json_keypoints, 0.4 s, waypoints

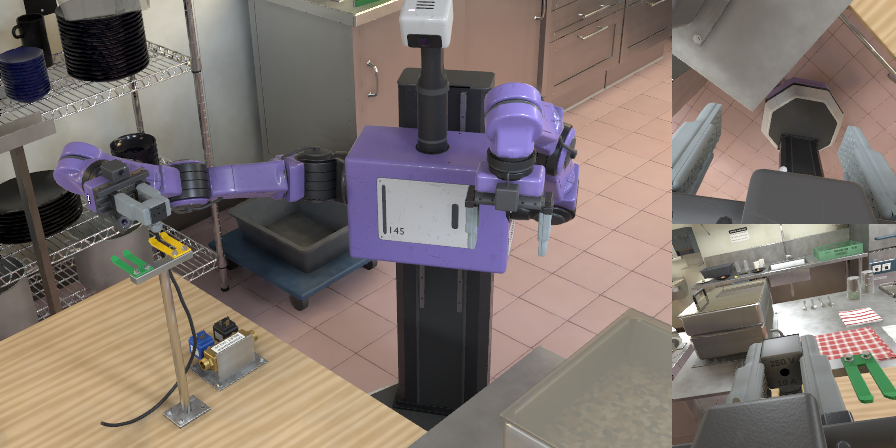R 643 -326 354, 50 87 -1, 87 -50 0, 27. L 553 208 305, 0 0 -100, 0 -100 0, 94. Base. Camera 1805 329 1084, -82 -26 -51, -27 96 -5
{"right": {"points": [582.4, -430.1, 355.1, 622.2, -314.4, 353.8, 663.0, -338.1, 353.8]}, "left": {"points": [553.2, 208.4, 425.1, 553.3, 151.5, 305.0, 553.3, 265.5, 305.1]}, "base": [0.0, 0.0, 0.000]}

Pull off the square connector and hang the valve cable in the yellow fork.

{"right": {"points": [596.4, -405.8, 345.9, 640.4, -292.6, 344.5, 672.7, -311.3, 344.5]}, "left": {"points": [553.6, 208.9, 424.8, 553.6, 151.9, 304.8, 553.6, 265.9, 304.8]}, "base": [-0.1, 0.0, 0.000]}
